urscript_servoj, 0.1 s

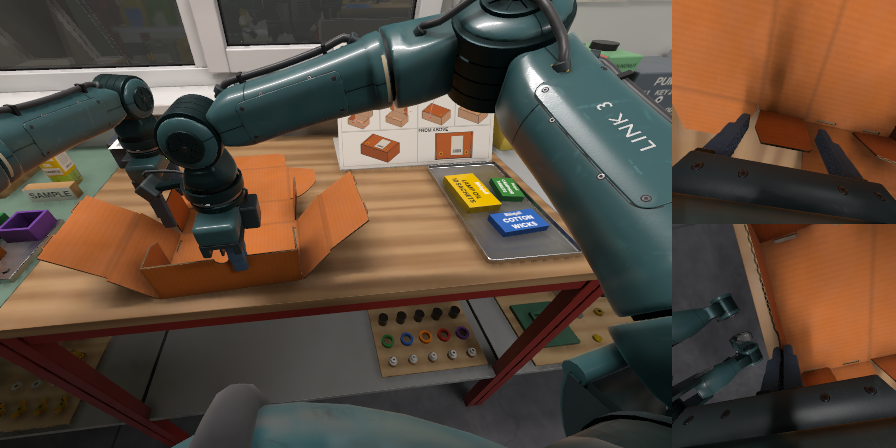R joints 110 7 -109 90 110 -74 -5, 425 33 870, 1 0 -100, 99 -14 1, 2. L joints 94 12 -100 39 99 -87 -70, 631 153 850, 0 0 -100, -99 13 0, 91. Torso joints 276. Base. Camera 107 -25 1210, 71 -21 -68, -29 -96 0
servoj([1.9267, 0.1151, -1.9082, 1.5781, 1.9278, -1.2926, -0.0807]) # right
rq_move(249) # right
servoj([1.6382, 0.2013, -1.7448, 0.6858, 1.7331, -1.5231, -1.2278]) # left
rq_move(44) # left
set_torso([0.276])
set_base([0.000, 0.000, 0.0000])

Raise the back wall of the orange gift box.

servoj([1.9037, 0.1085, -1.9270, 1.5716, 1.9142, -1.2723, -0.0730]) # right
rq_move(254) # right
servoj([1.6344, 0.2213, -1.7447, 0.7233, 1.7310, -1.5170, -1.2101]) # left
set_torso([0.275])
set_base([0.000, 0.000, -0.0004])
